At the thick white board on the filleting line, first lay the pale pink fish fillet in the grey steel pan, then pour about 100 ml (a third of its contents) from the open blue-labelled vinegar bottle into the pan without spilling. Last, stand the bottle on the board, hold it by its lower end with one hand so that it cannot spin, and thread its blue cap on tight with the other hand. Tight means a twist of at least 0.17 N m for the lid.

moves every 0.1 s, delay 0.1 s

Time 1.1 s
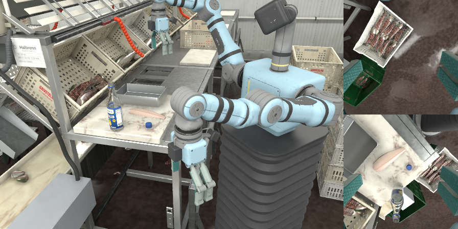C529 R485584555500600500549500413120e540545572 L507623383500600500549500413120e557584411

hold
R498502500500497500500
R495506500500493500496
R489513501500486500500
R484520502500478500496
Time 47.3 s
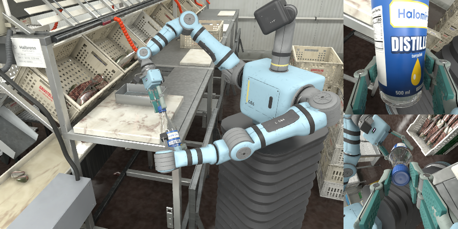C529 R485625499528572436462569562030e516556562 L500661470515549586594467503064e550628433

R501501499517538469500
R501502499516537470500
R501502499516537469500
R501501500516537469500
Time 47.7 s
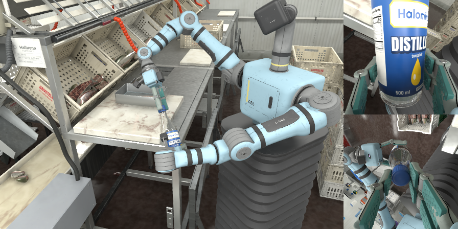C529 R485625499527572436535555576030e517556563 L500661470515549586594466503064e550628433

R501501499516537468500
R502501499516537468500
R502501499516537469500
R502501499516538468500
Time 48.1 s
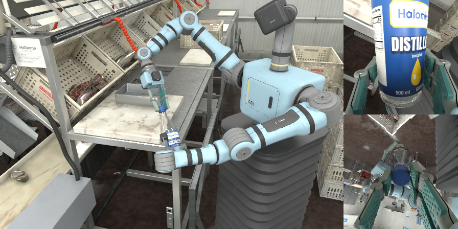C529 R485625499527572436587510548030e517556562 L500661470515549586594466503064e550628433

R501501499515537469500
R501501499516537469500
R501501499516537469500
R501502499515537470500
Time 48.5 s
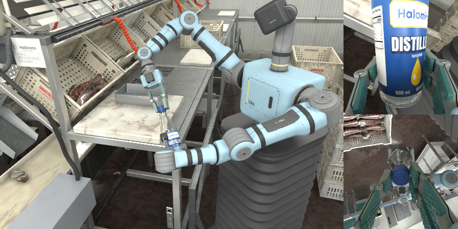C529 R485625499527572436593464500030e516556562 L500661470515549586594467503064e550628433

R501502500513532474500
R501501500511525479500
R501501499509519485500
R501501499507514490500
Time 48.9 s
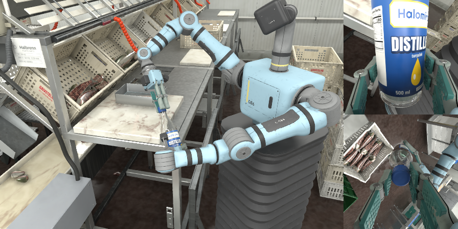C529 R485625499528572436554433449030e516556562 L500661470516549586594466502064e550627433

R501501499504509495500
hold
hold
R500501499502502499500
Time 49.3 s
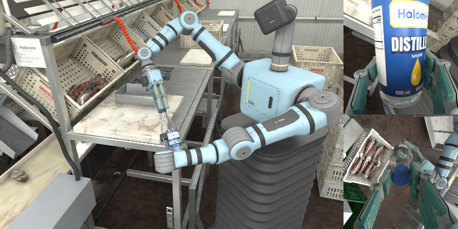C529 R485625499527572436542432440030e517556562 L501661470517549586593465502064e550627433

hold
hold
L498498500500500503540
L498498500500500503540
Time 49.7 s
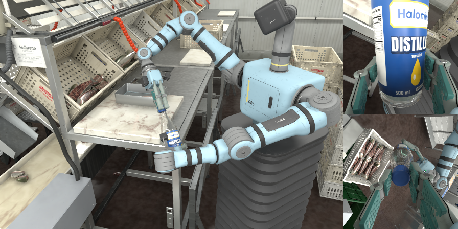C529 R485625499528572437541432440030e516556562 L500661470517549586593464502064e550627433

L498499499500499502540
L500500499500499501540
L501500499500500501526
hold
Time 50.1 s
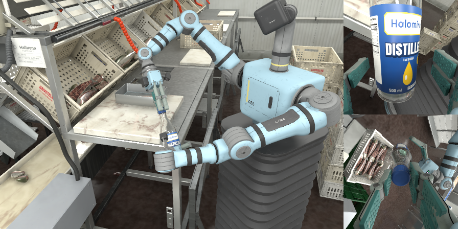C529 R485626499526575439540434437030e517555561 L500661470515549586594466502113e550627433

hold
hold
hold
hold
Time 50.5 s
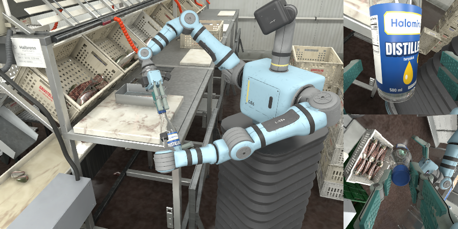C529 R485626499526574438540434437030e517555561 L500661470515549586594467502120e550627433

L501501500
hold
hold
hold
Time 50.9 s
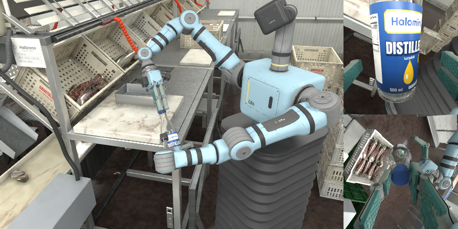C529 R485626499526574438540434437030e517555561 L500661470515549586594467502120e550627433

R500494504
R498490508
R496484512
R494479517498500500500
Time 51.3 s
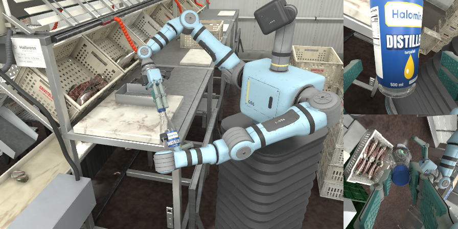C529 R485624500526574438540434437030e517556562 L500661470515549586594467502120e550627433

R494474522500498502500
R495471526502496504500
R497471530504496507500
R498470534506495509500
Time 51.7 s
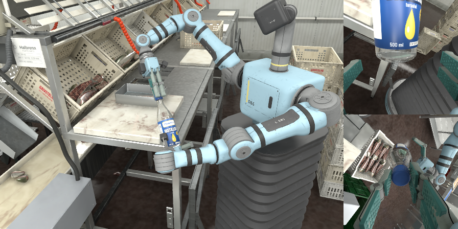C529 R482614510525577441545437437030e521555568 L500661470515549586594467502120e550627433

R499472536508495509500
R500477537509496509500
R501485535511496508500
R501491534512496507500
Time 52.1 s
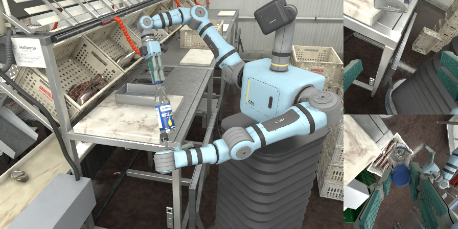C529 R481603526516587453557453433030e528553574 L500661470515549586594467502120e550627433

R500496533513496506500
R499499533514496506500
R499498533514496506500
R499496533514497506500
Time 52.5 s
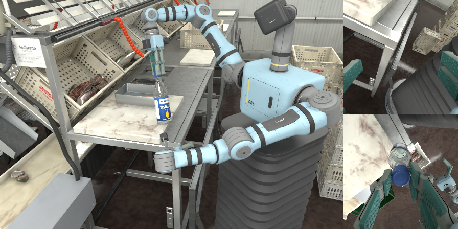C529 R481602541509596473565474429030e532552577 L500661470515549586594467502120e550627433

R499494533514497505500
R499493531514498505500
R499493523511499504500
R499494514507500503500
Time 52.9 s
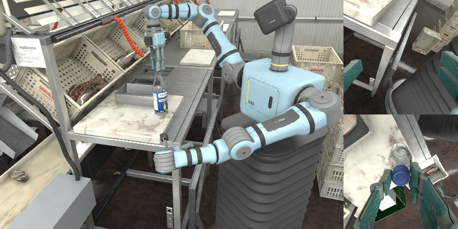C529 R481600555502600493569493428030e535552579 L500661470515549586594467502120e550627433

R500496507504500502500
R501497502
hold
hold
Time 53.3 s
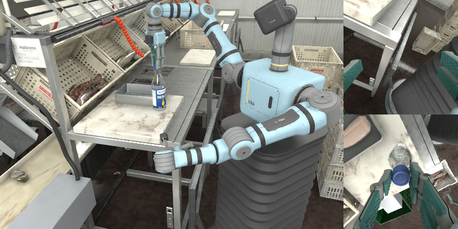C529 R480599559500600500570500428030e536552580 L500661470515549586594467502120e550627433

R501501499
R501505500
R501510500
R501513499
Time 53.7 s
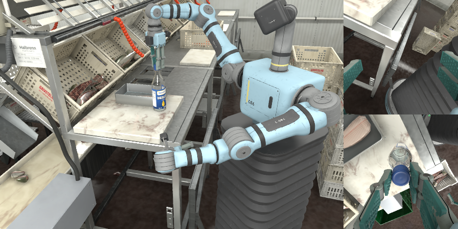C529 R480601559500600500569500428030e536552580 L500661470515549586594467502120e550627433

R501513499
R502509499
R502505500
R502502500
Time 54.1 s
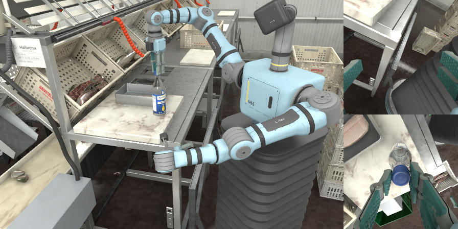C529 R480607559500600500569500428030e535556583 L500661470515549586594467502120e550627433

hold
hold
hold
hold
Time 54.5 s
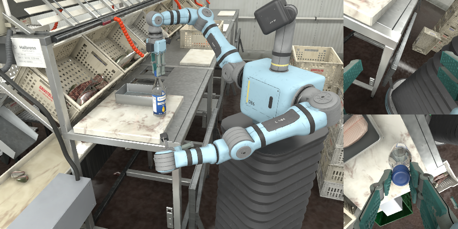C529 R480608559499600500569500428030e535557584 L500661470515549586594467502120e550627433

R501500499500500499540
hold
hold
hold
